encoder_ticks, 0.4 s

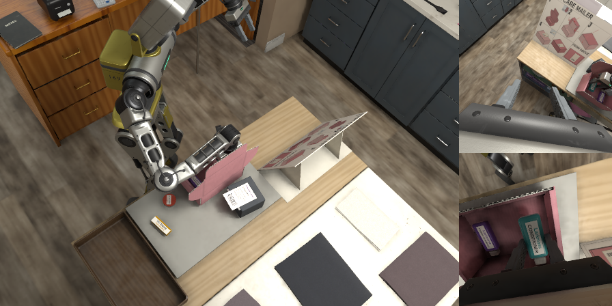R joints 57 48 -62 110 -110 99 -87, 413 -210 92, 0 0 -100, 62 79 0, 37. L joints 95 62 -48 128 -87 103 49, 385 222 395, 56 -15 -82, -26 -97 0, 60. Torso joints 468. Base. Camera 469 -1018 1546, -3 51 -86, 97 21 9
2696,2595,1341,3294,802,3174,1056,37,3130,2755,1502,3499,1062,3217,2609,60,468,0,0,2048

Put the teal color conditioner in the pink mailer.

2639,2591,1304,3259,740,3094,1034,1,3130,2756,1502,3499,1062,3217,2609,60,468,0,0,2048
